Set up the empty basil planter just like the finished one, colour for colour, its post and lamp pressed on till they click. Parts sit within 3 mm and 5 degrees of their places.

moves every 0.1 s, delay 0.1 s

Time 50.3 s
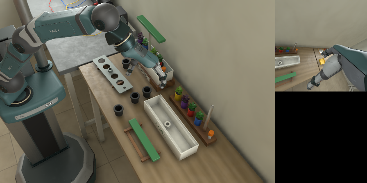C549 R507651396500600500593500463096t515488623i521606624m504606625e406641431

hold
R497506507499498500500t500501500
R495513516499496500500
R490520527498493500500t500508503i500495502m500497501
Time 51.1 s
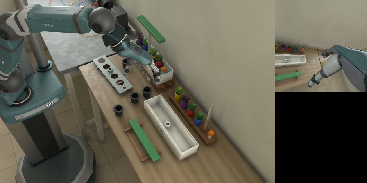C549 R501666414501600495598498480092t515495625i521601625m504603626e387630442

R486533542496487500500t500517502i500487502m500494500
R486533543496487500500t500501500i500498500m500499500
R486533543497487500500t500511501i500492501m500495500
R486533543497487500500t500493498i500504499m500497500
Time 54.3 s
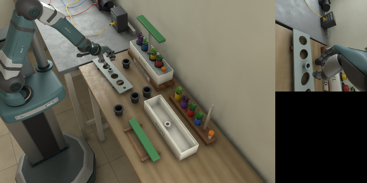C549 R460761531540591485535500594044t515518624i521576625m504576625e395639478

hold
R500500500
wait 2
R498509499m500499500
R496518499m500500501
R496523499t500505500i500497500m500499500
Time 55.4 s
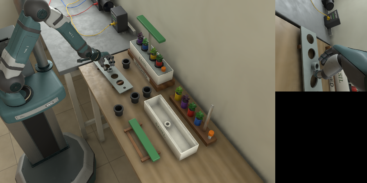C549 R459773531539591485535500594036t515522624i521572625m504573625e401645484

Rt500499500i500499500m499500500
R499500500500500500500t500499500m500499500
Ri500497501m500495500
Ri500496500
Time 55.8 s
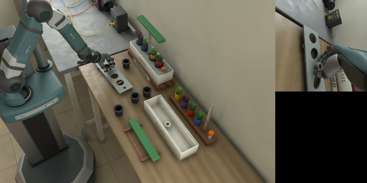C549 R459774531540591486535500594033t515522624i521570626m504570625e402646484

Ri500495500m500495500
Ri500494500m500495500
Rm500495500
Ri500494500m500495500
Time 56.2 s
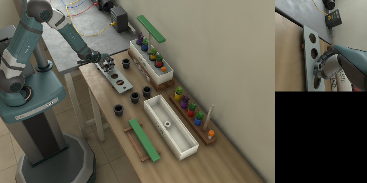C549 R459774531540591486535500594028t515522624i521565626m504565625e402646484

Ri500494500m500495500
Ri500494500m500495500
Ri501493500m500495500
Rt500504500i500497499m500499500
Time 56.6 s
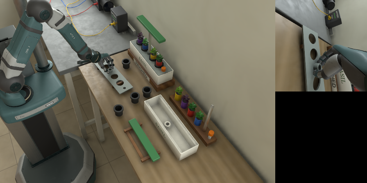C549 R459774531540591486535500594024t515521624i521560626m504560626e402645484

R500501499t501512498i500494497m500498498
Rt501519496i499491496m500497498
Rt501520495i499489495m500495497
Rt500513497i500492497m500497498
Rm500496498
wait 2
R501493501t501515496i499491497
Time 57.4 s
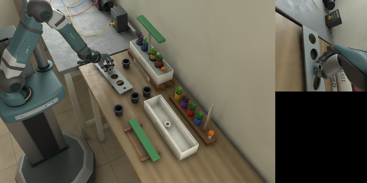C549 R459774531539591485535500594021t515523624i521558625m504560625e402646484

R502485502t501517496i499490497m501495498
R506476506t501518496m501494498
R510471511t501512497i499492497m500496498
R515470515500499500500t501513497i499491497m500495498
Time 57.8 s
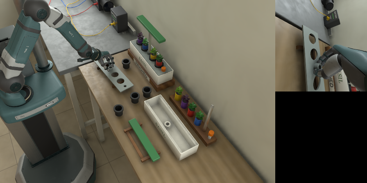C549 R461767532539591486535500594020t515524624i521559626m504560625e398642481

R517472517t501515496i499490496m500494497
R515478515t501517496i499489496
R510485511m501494497
R506491506
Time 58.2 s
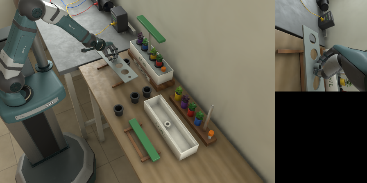C549 R467756539539591486534500594020t515524624i521558625m504560625e396640480

R503495502
hold
R500499500
R500500500
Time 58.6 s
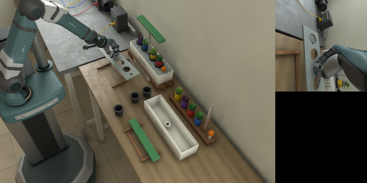C549 R468755540540591486534500594020t515524624i521558625m505560625e396640480

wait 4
B500500499
B500500489
B500500473
R501499499 B500500460
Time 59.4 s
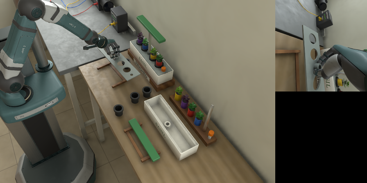C549 R472755534539591484538500592020t515524624i521558625m505560625e397640479

B500500460
B500500472
B502500489
R499500500 B508500500
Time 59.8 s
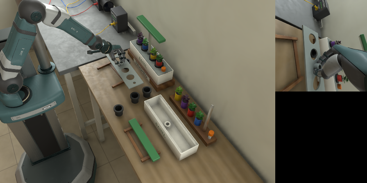C549 R477755526538591481545500589020t515524624i521558625m505560625e398640475

B517500503
B527500502
R501499498 B536500502
B545500502
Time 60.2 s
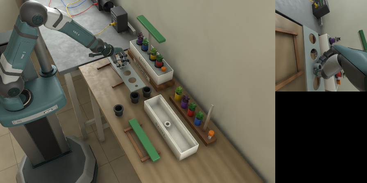C549 R481755517538591481544500590020t515524624i521558625m505560625e403640466

B552500502
B558500502
B563500502
B568500502
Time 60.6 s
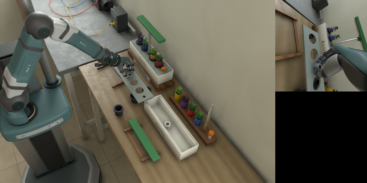C549 R492755497538591482544500590020t515524624i521558625m505560625e414640445

B570500502
B571500502
B571500502
B569500502
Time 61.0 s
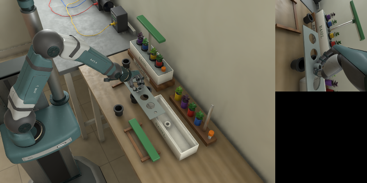C549 R508755467538591482543500590020t515524624i521558625m505560625e428640419

B566500502
B562500502
B557500502
B550500501
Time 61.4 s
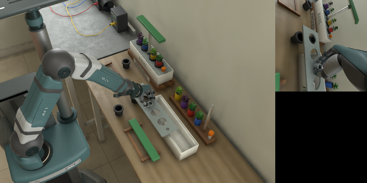C549 R518755448538591482543500590020t515524624i521558625m505560625e441640395

B541500501
B533500501
B524500501
B514500500
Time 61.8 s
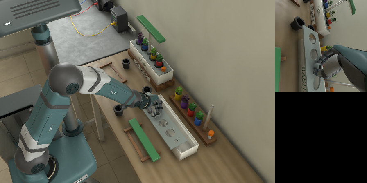C549 R525755435538591482543500590020t515524624i521558625m505560625e448640383

hold
hold
hold
Rt501518495m500494498
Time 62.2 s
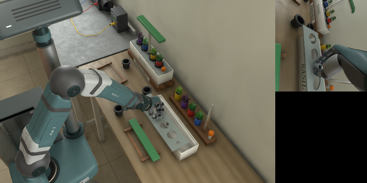C549 R525755434538591482543500590020t515524624i521558625m505560625e448640382

hold
hold
R507498501499501501500
R515497502498501502500
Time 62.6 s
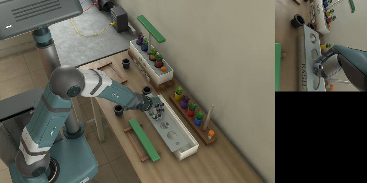C549 R526755434537591482543501590020t515524624i521559625m504560626e449641382

R523497503497502504500
R526499504497502504500
R520502503497502504500
R512505501498501503500
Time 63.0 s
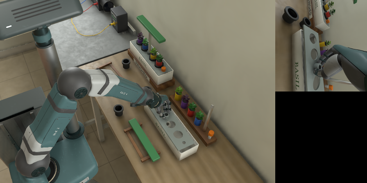C549 R536755436531592476545508589020t515524624i521559625m504560626e454645384

R505505500
R502504500
hold
hold
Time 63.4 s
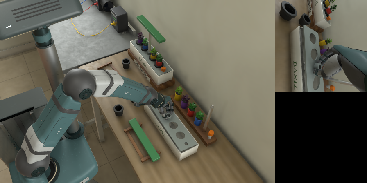C549 R537757436530592476546508589020t515524624i521559625m504560626e456646385

hold
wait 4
R499502500500499499500
R499505500500498497500
R499506499
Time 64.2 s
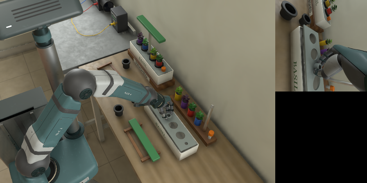C549 R537758436532592476544507589020t515524624i521559625m504560626e456647385

R500506499
R501504500
R501502501
R502500501
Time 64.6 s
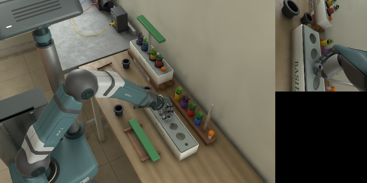C549 R537760436533592477544507589020t515524624i521559625m504560626e457648385

R502500501
R501501500501500498500
R499503499502500496500
R498503498502499495500
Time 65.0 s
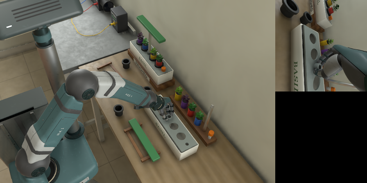C549 R538761436535591478544504590020t515524624i521559625m504560626e457648386

R498502498502499496500
R499501499502500497500
hold
R500500499
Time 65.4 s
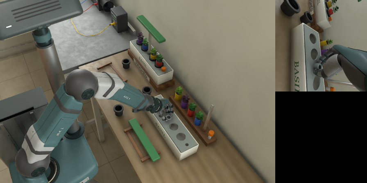C549 R537761436540590481544500590020t515524624i521559625m504560626e457648386

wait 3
Ri500490497m500493497
hold
hold
R499501499t500509498i499495498m500496498
R499501498t499500500i499500500m501500500
R499501497t500498500i500502500m500502500
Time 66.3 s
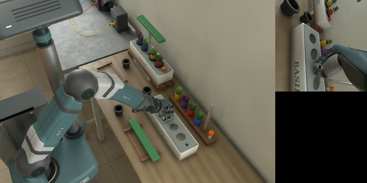C549 R537761436540590481544500590021t515524624i521559626m504560626e457648385

R499501497t500499500i500501500m500501500
R499501498500500500500t500498500i500502500m500502500
Rt500496500i500505500m500505500
Rt500496500i500514499m500512499
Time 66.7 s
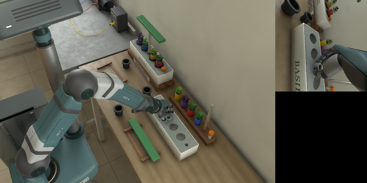C549 R537761435540590481544500590027t515521624i521562626m504564626e457647385

Rt500499500i500515499
Ri500514499m500506499
Rm500501500
hold
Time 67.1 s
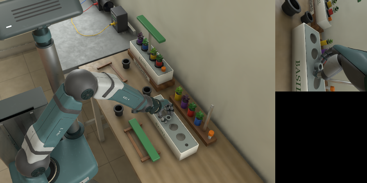C549 R537762435540590481544500590041t515520624i521578624m504574625e457647385

Ri500497500
Ri500496501
Ri500495501
R500499499
R500494499i500497500
R500487499i500497500
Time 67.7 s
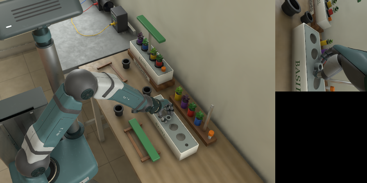C549 R537761435540590481544500590039t515520624i521574625m504573625e456647385

R500482500i500499500
R500481500
R500482500
R500484500
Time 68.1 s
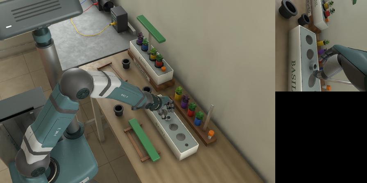C549 R537754435540590481544500590038t515520624i521572625m504573625e453644383

R500490499
hold
R500499500
hold
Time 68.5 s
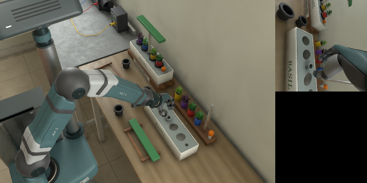C549 R537750435540590481544500590038t515520624i521572625m504573625e452643382

hold
hold
B495500500
B483500500
B468500500
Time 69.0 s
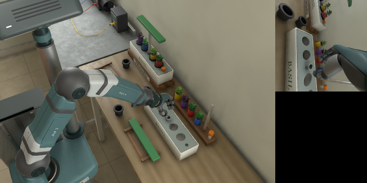C549 R535750439540590481544500590038t515520624i521572625m504573625e450642384

B458500500
B459500500
B470500500
B487500501
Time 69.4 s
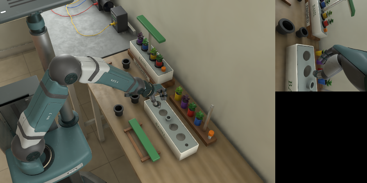C549 R527750452540590480544500590038t515520624i521572625m504573625e443642398

B498500509
R501500498 B502500523
R499500501 B501500540
B500500554
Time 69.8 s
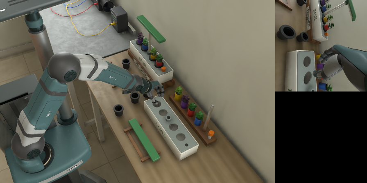C549 R522750463541590484537500593038t515520624i521572625m504573625e442643401

R499500501 B500500564
B500500570
B500500573
B500500572
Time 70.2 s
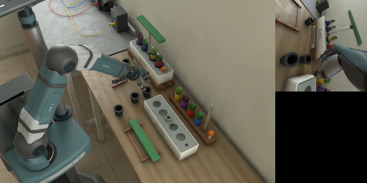C549 R505750485543590492519500598038t515520624i521572625m504573625e437643411

B500500567
B500500559
B500500547
B500500533
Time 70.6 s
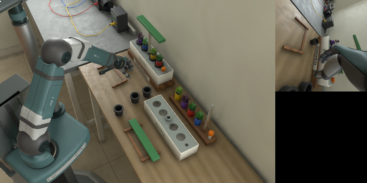C549 R484750504544590500500500600038t515520624i521572625m504573625e432643418

B500500518
R501500499
hold
hold
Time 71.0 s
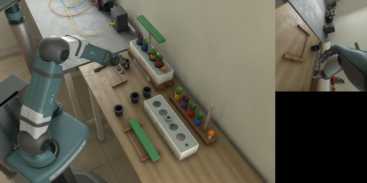C549 R482751505544590501499500600038t515520624i521572625m504573625e431643419

hold
R500500501t500499500i500502500m500501500
R500501508500500501500
R500503516500500502500t500497500i500504500m500504500
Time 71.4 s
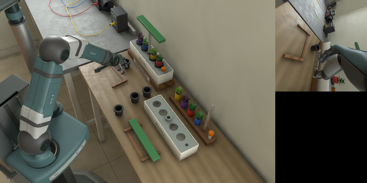C549 R482751508543590500499500600040t515519624i521574625m504574625e431643420

R500504523500500502500t500497500m500503500
R500505527500500502500t500495500i500505500m500505500
R500505528500501503500m500503500
R500505528501501503500t500495500i500505500m500504500
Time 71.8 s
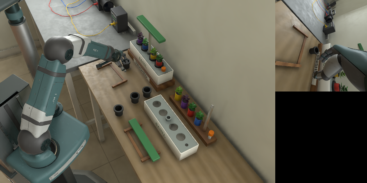C549 R483753519540592500500500600049t515515624i521579625m504579625e433649427

R500504528501501503500m500503500
R500504528t500495500i500504500m500505500
R500505528500500502500i500503500
R500505528500501503500t500495500i500505500m500505500
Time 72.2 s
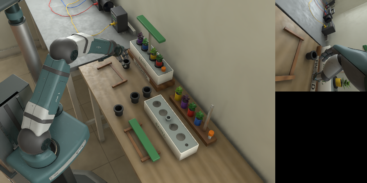C549 R483755529537593500500500600058t515510624i521583625m504584625e434656434

R499504528
R499504527501501502500t500496500i500504500m500504500
R500504523500501502500
R500503518500501502500
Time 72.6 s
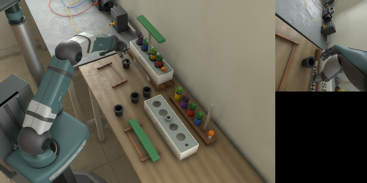C549 R483757541533594499502501600067t515506624i521588625m504588625e436665441

R500502512
R499500506
hold
hold
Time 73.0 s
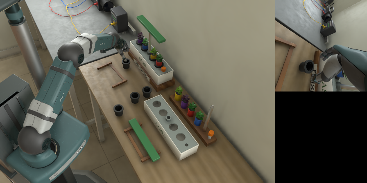C549 R483758544532595499502500600068t515506624i521588625m504588625e436668442

R500500500
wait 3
R499508500m500499500
R498517501t500502500m501500500
R498522501t500506500i500497500m500498500
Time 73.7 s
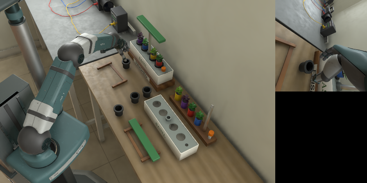C549 R482761544532595499502500600067t515506624i521588625m504588625e436670443

R499521500t500504500i500496500m500496500
R500518500t500504500i500497500m500498500
R500515500t500501500i500498500m500497500
R499508500t500500501
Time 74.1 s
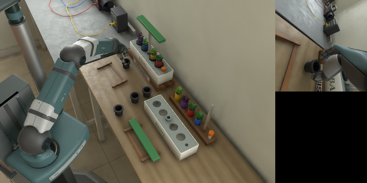C549 R482769544532595499502500600060t515510624i521585625m504585625e437674445

R499503500t500499500
hold
Rt500504500i500495500m500495500
Rt500505500
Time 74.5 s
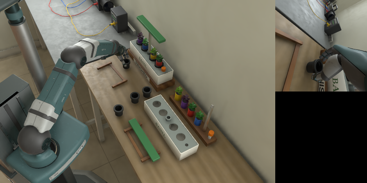C549 R482770544532595499502500600059t515510624i521584625m504584625e437675446

Rt500505500i500495500m500495500
Rt500504500i500495500m500495500
Rt500504500i500495500m500495500
Rt500499500i500499500m500495500
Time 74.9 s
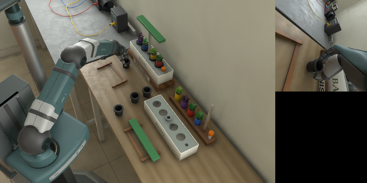C549 R482770544532595499502500600048t515514625i521577625m504577625e437675446

Rt500503500i500499500m500500499
Rt501509499i500496499m500499499
Rt501514498i500493499m500498499
hold
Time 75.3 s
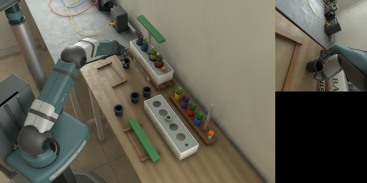C549 R482770544532595499502500600047t515515624i521577625m504577625e437675446

Rt500512498i500491499m500495499
hold
hold
R501490498
